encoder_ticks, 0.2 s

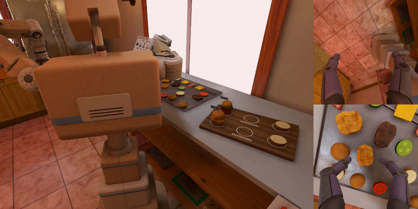R joints 103 -7 122 40 67 32 1, 567 -339 67, 12 -12 -99, -64 -77 1, 71, tips 0 -44 146, 0 44 147. L joints -22 136 38 116 -74 38 -124, 330 371 209, 0 0 -100, 0 -100 0, 126, tips 0 75 146, 0 -74 147. Torso joints 481. Base. Camera -713 -129 572, 87 -9 -49, -13 -99 -5
3221,1965,3434,2505,2813,2408,2060,71,0,-44,146,0,44,147,1794,3593,2476,3362,1211,2485,635,126,0,75,146,0,-74,147,481,0,0,2048

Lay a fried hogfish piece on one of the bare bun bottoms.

3216,1967,3439,2496,2807,2407,2061,72,0,-45,146,0,44,146,1794,3593,2476,3363,1211,2485,635,126,0,75,146,0,-74,147,481,0,0,2048
